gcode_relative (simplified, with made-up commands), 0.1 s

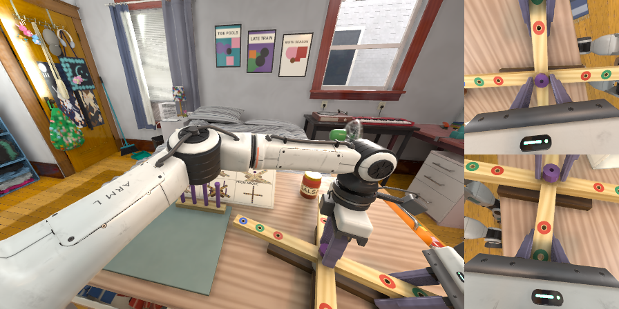R 467 -206 21, 4 57 -82, 100 -6 0, 35. L 475 -79 90, 0 0 -100, -100 -3 0, 45. Base. Camera 154 38 477, 82 37 -43, 41 -91 0

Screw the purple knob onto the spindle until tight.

T1 G91 G1 X0.0 Y0.0 Z0.0 A0.0 B0.0 C0.0 S23.2
T2 G91 G1 X0.0 Y0.0 Z0.0 A0.0 B0.0 C0.0 S28.0
